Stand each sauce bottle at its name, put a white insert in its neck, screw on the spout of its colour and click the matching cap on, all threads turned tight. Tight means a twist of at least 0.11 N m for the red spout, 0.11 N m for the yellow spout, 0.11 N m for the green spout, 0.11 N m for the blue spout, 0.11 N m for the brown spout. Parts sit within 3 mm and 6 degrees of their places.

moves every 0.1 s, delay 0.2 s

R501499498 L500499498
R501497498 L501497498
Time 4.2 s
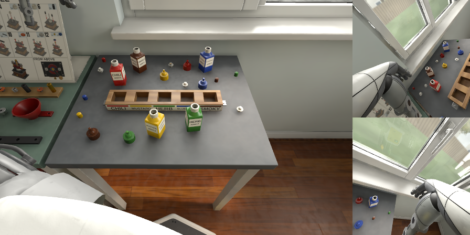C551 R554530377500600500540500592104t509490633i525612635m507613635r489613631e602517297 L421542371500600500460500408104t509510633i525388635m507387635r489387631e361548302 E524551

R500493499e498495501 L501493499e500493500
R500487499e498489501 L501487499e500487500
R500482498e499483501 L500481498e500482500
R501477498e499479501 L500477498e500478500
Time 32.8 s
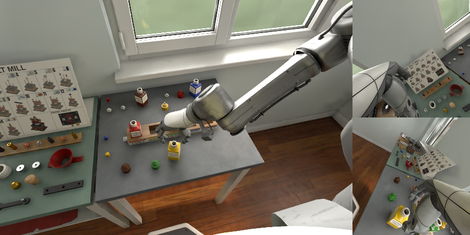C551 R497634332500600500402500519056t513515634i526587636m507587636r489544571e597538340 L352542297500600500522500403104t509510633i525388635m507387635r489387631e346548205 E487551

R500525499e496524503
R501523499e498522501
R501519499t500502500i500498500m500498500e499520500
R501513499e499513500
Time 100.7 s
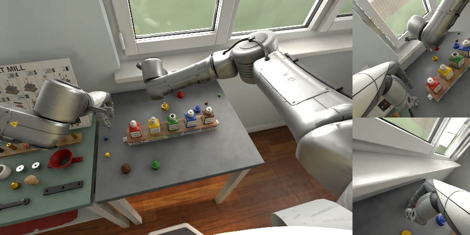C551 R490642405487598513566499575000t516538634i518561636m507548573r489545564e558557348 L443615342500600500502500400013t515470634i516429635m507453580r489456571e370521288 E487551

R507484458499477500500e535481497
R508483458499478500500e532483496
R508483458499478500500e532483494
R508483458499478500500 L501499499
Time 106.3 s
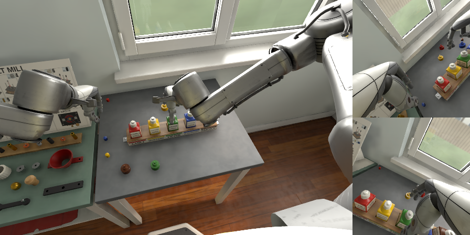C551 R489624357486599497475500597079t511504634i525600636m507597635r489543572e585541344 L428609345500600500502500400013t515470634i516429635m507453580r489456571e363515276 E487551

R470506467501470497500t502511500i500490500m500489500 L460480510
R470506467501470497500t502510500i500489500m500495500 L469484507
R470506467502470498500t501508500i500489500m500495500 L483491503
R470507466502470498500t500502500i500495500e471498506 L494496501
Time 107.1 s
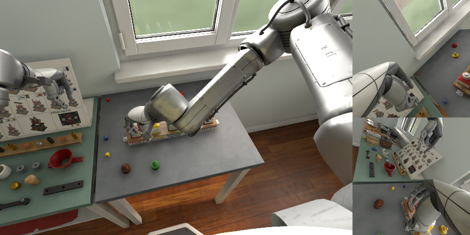C551 R465629330498600496411500545046t514520634i525583635m507581636r489543572e563538348 L410600350500600500502500400013t515470634i516429635m507453580r489456571e359509263 E487551

R474522469502473500500t500503500i500498500m500499500r499500500
R478533474502477500500t500499500m500501500r500500502
R487537484501486500500t500499500m500501500e477530499
R495532492500494501500e490528499
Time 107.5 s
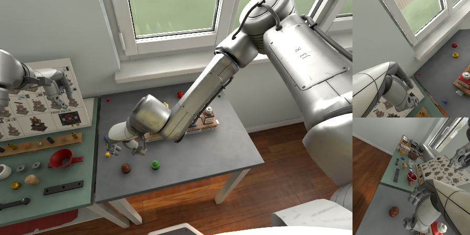C551 R454637318501600500400501509042t514523634i525581635m507579635r489543571e548542349 L410600350500600500502500400013t515470634i516429635m507453580r489456571e359509263 E487551

R500519497500498501500e498521499
Re502509500
hold
hold
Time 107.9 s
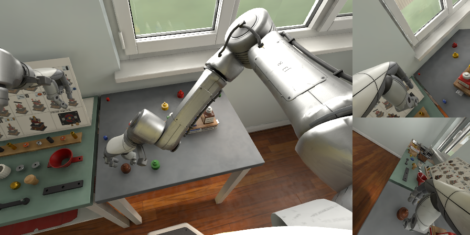C551 R452646316500600500400500503043t514521634i525581635m507580635r489543572e546550348 L410600350500600500502500400013t515470634i516429635m507453580r489456571e359508263 E487551

hold
hold
R499507500
R497515500
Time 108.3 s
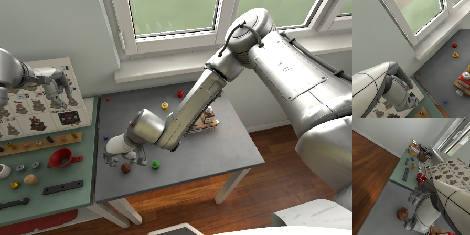C551 R452645316500600500400500503043t514521634i525581635m507580635r489543572e546549349 L410599350500600500502500400013t515470634i516429635m507453580r489456571e359508263 E487551

R497520499
R499520499
R501518499
R502514499t500501500i500499500m500498500
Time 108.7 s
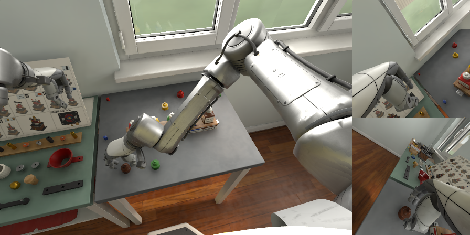C551 R451653316501600500400501503043t514521634i525581635m507580635r489543572e545557348 L410599350500600500502500400013t515470634i516429635m507453580r489456571e359508263 E487551

R501509499m500499500
R501505499t500508499i500496500m500496499r500500498
R501502499t500502500i500498500m500499500r500500499
R501500499t500505500i500498500m500497500
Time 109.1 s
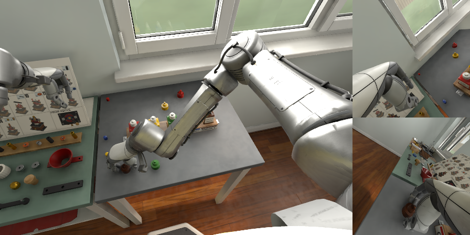C551 R451657317500600500400500503040t514523634i525579635m507579635r489543571e545561347 L410599350500600500502500400013t515470634i516429635m507453580r489456571e359508263 E487551

Rt500498500m500500501r500500501
Rt500501500i500497500m500498500
Rt500503500i500496500m500495500
Rt500503501i500496500
Rt500503500i500496500m500495500
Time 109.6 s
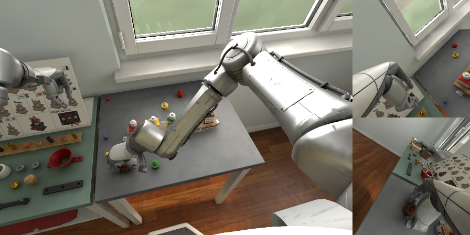C551 R451658316500600500400500503033t515526634i525575635m507575635r489543571e545562347 L410599350500600500502500400013t515470634i516429635m507453580r489456571e359508263 E487551

Rt500498500i500495500m500501500
Rt500504499i500499500m500498499
Rt501513497i499497499m500495498r500500498
Rt502518496i499495498m500492497r500500497
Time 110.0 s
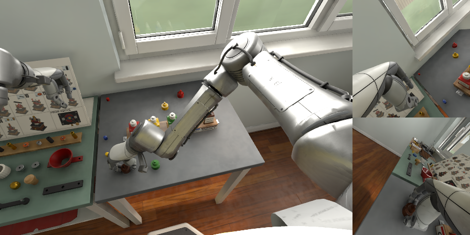C551 R451657316500600500400500503031t514526634i526572636m507573635r489544571e545562347 L410599350500600500502500400013t515470634i516429635m507453580r489456571e359508263 E487551

Rt501513497m500494498r500500497
Rt501514497i499493498m500492498r500500497
Rt501514496r500500497
Rt501515496i499493498r500500497
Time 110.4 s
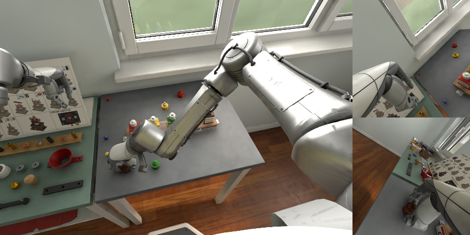C551 R451658316500600500400500503028t515529634i525573635m507572635r489544568e545562347 L410599350500600500502500400013t515470634i516429635m507453580r489456571e359508263 E487551

Rt501515496r500500497
R502492500500499500500t501516496i499492498m499492497r500501497e499490501
R504479502500496500500t501516496r500501497e499475503
R511470507500485501500t501517496r500501497e502454505
